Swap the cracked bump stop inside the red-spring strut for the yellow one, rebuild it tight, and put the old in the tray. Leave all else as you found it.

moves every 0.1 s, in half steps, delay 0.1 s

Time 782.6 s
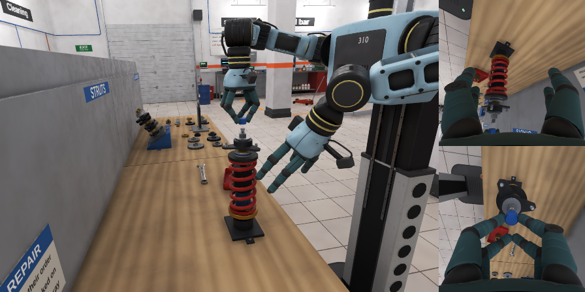C518 R513537425500600500405500467017t518483630i519516630m481507627r481493627e535476499 L534559378465586538427500432112t519566631i519434631m481434631r481566631e620490327

hold
R501506503
R502512504
R502516504
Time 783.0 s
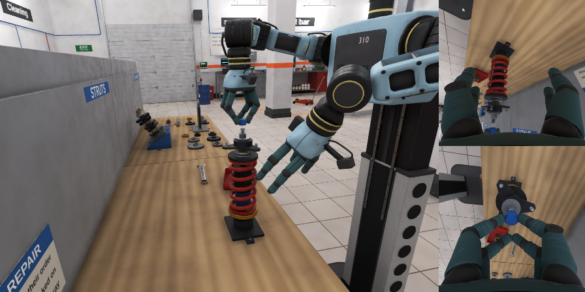C518 R513538425500600500405500467017t518483630i519516630m481507627r481493627e535477499 L534559378465585538427500432112t519566631i519434631m481434631r481566631e621490327

R502516501
R502516501
R503516502
hold
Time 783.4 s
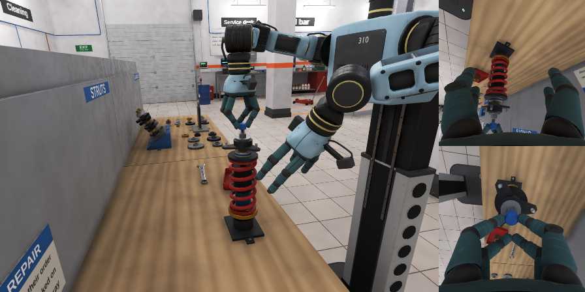C518 R513541425500600500405500467017t518483630i519516630m481507627r481493627e534478499 L534559378465586538427500432112t519566631i519434631m481434631r481566631e621490327

R502504504
hold
hold
R503498502498500503500t501516493i500476488m500486492r500514492
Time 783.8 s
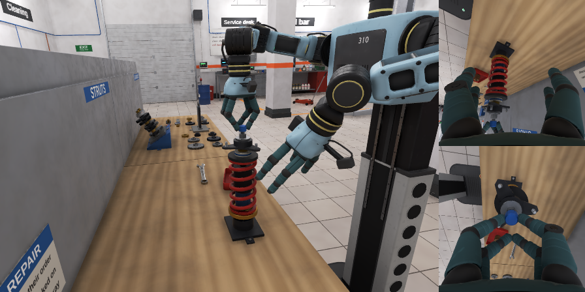C518 R513542425500600500405500467017t518483630i519516630m481507627r481493627e534479499 L534559378465586538427500432112t519566631i519434631m481434631r481566631e621490327

R503500502497500508500t501528484i500460473m500471478r500529478
R503506502497500508500t500534478i500453461m500464468r500536468
R502512504
R501518503i500452459m500465468r500535468
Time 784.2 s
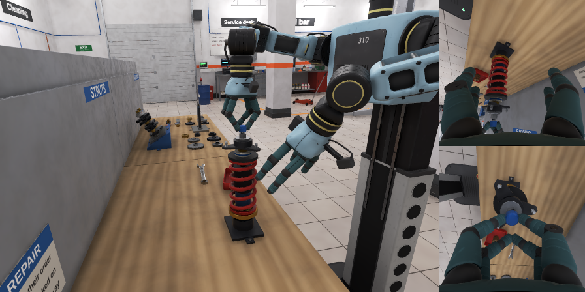C518 R513542425496600499406496467014t519485629i519516630m481505626r481495626e534478500 L534559378465585538427500432112t519566631i519434631m481434631r481566631e621490327

R501520503
R501524503t501531481
R499528502
hold
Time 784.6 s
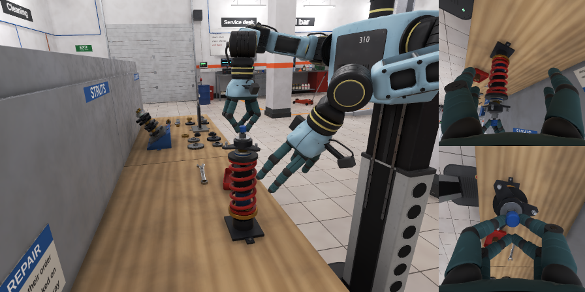C518 R513544425495600497406495467013t518487628i519516630m481504626r481495626e534479500 L535558378464585538427500432112t519566631i519434631m481434631r481566631e620490327

R499526502
hold
hold
R499516502
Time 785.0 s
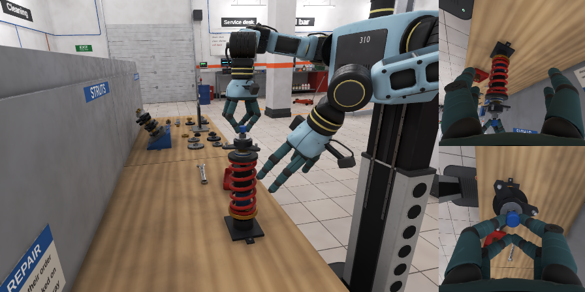C518 R513544425496600497406495467013t519487628i519516630m481504626r481495626e534480500 L535558379464585538427500432112t519566631i519434631m481434631r481566631e620490327

R499506502
R499498502e503490492
R499494502
hold
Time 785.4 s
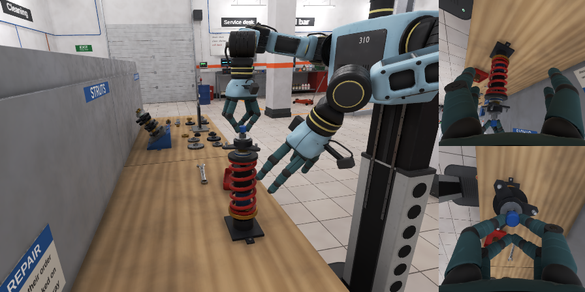C518 R513543425496600498406496467013t519486628i519515630m481504626r481495626e534479500 L534559378465586538427500432112t519566631i519434631m481434631r481566631e620490327

hold
hold
Rt499518492i500471485m500480487r500521487
R501498503t500499500i500499500m500501500r500499500
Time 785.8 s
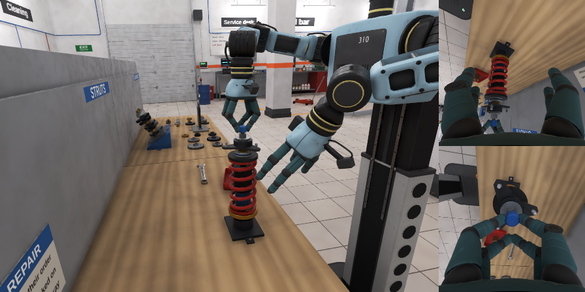C518 R513543425496600499406496467013t519486628i519515630m481504626r481495626e534478500 L534559378465586538427500432112t519566631i519434631m481434631r481566631e620489327

Rt500498500i500502500m500502500r500498500
R501500503t500496500i500504500m500504500r500496500
Rt500497500m500503500r500497500
hold
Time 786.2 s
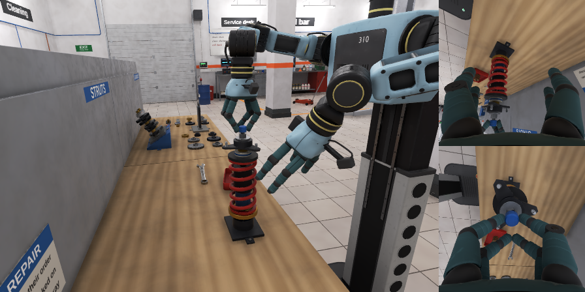C518 R513543425496600499406496467020t519482629i519518631m481508627r481492627e534478500 L534559378465585538427500432112t519566631i519434631m481434631r481566631e620489327

hold
R502496504t500494501i500506500m500512502r500488502
R501482503501500496500t500491501i500510500m500518503r500482503
R502464504503500492500t500491501m500518503r500482503
